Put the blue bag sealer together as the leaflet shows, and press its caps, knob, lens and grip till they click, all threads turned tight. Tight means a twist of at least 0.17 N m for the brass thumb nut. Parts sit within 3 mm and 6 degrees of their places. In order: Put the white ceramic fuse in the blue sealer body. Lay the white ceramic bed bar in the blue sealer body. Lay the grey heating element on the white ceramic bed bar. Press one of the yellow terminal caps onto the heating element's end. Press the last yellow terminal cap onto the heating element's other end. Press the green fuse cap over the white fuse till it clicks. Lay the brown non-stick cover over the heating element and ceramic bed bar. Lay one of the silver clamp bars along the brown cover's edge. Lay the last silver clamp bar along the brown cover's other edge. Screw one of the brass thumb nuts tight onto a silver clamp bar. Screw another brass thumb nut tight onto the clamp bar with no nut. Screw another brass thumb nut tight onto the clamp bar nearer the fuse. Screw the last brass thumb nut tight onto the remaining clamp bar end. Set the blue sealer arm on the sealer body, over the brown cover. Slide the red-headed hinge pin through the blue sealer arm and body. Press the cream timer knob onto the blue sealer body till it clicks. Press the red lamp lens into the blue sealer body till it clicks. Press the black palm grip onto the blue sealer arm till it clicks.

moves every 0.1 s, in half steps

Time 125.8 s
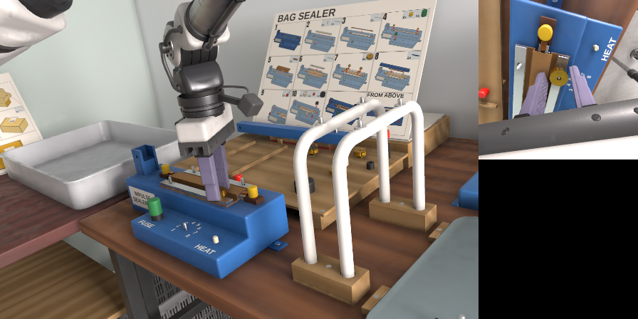C520 R483572414500600499467500405032e514479336

hold
hold
hold
R500498502500522500500e502506498
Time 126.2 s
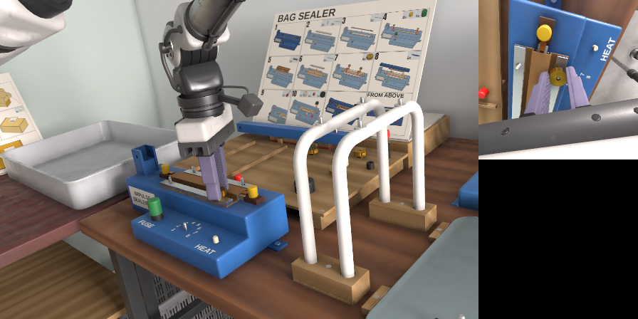C520 R483572414500600499467499405023e514479336

R500498502500562500500
R500500502502572500500
R500500500502544498500
hold
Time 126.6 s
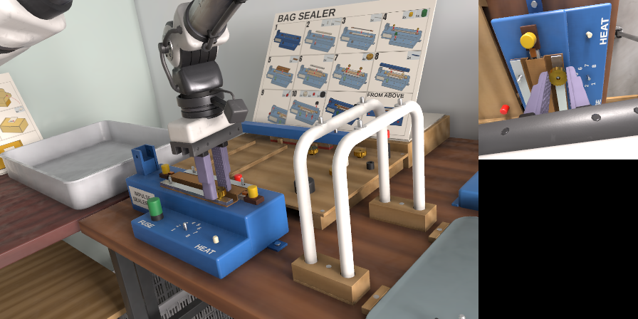C520 R483572414500600500436500423023e514479336

hold
hold
R502500500500502500510
R502500500500502500509
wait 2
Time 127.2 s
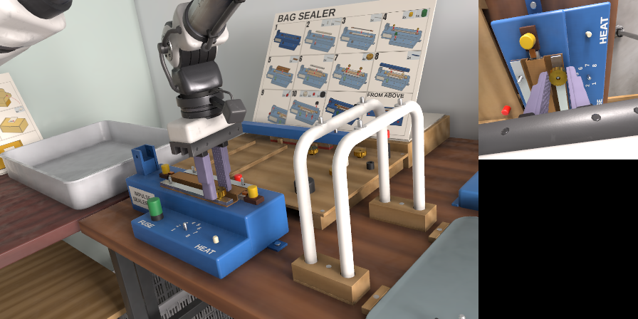C520 R483572414501600500435500424031e514479336

hold
hold
hold
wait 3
R500484502
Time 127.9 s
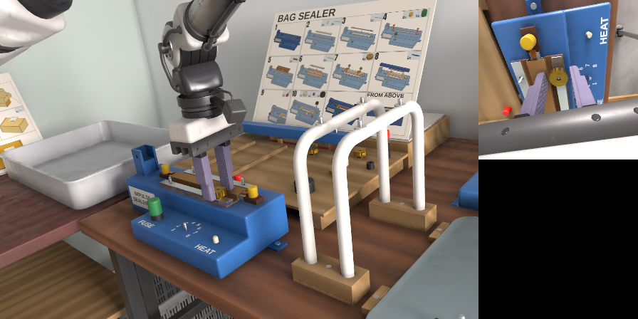C520 R483572414501600500435500424032e514479336

R502472504500494500500
R519470512500470500500
R539480522500444500514
R549488527498430500500
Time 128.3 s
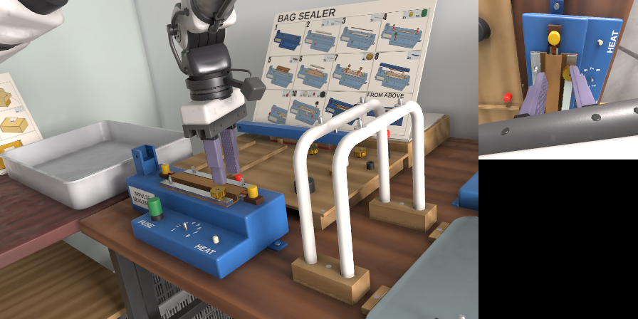C520 R489567417501600500457500410032e513477335

R550494529500426502500
R552496530500424500500
R554498530500424500500
R552500530500422500500
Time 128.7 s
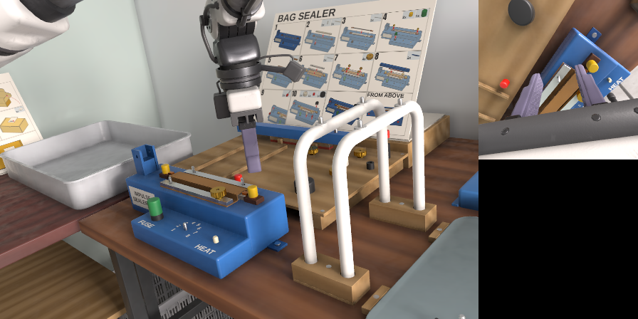C520 R500566423500600499511500401046e514480338

R552502528500422500500
R552500528502424498500
R552500530502424500500e508526517
R552500530500424500500e508528519
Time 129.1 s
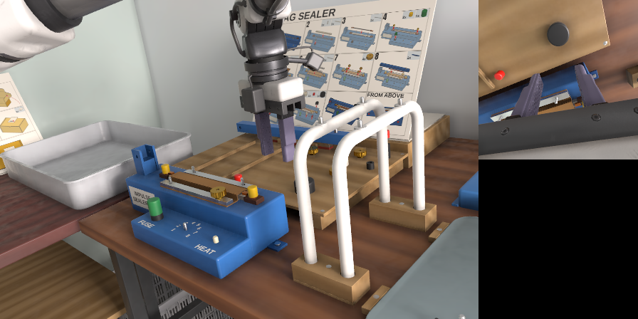C520 R510566429499600500562500421046e516485341

R554500530500424500500
R553500528500424498500
R552500528500424498500
R552504528500424500500
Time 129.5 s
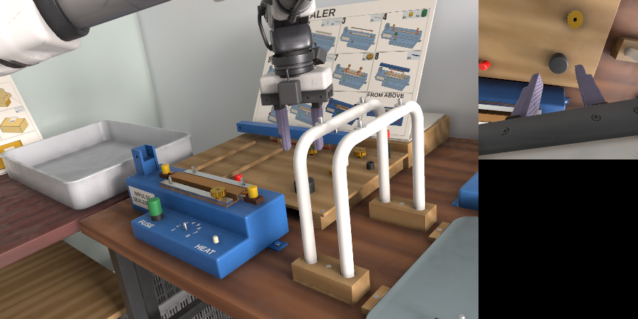C520 R521566435500600499594500466046e517489346

R552506530502424500500
R552512530502424500500
R548520529500428500500
R541532522500440498500
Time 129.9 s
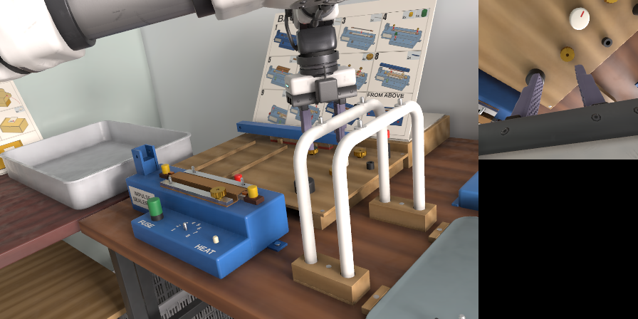C520 R532569442499600500598501518046e518494353

R530540517500456498500
R517536508500476498500
R506526503500490500500
R502512500
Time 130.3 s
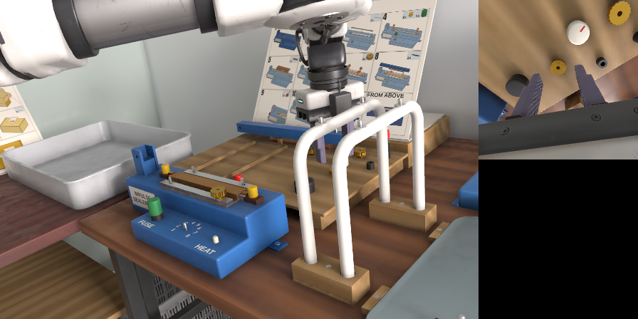C520 R535576443499600499594501533046e518499356

hold
R500500500
hold
R500502500
R500508500502502500500
